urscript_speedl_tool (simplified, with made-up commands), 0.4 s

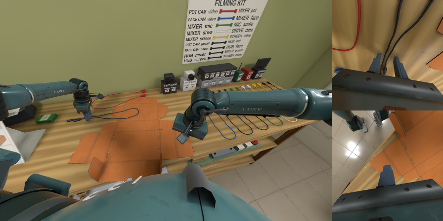R 68 401 241, -15 99 4, -94 -16 31, 0. L -469 491 456, -21 98 -7, 27 -1 -96, 34. Base. Head 12 44. Camera 509, 0 70 72, 100 0 0

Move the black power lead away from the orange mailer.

right: speedl(in_tool([0.000, 0.000, 0.000, 0.00, 0.00, 0.00]), a=5)
right: rq_move(255)
left: speedl(in_tool([0.003, 0.000, 0.012, 0.00, 0.00, 0.00]), a=5)
left: rq_move(175)
set_base([0.000, 0.000, 0.000])
set_head([0.00, 0.00])
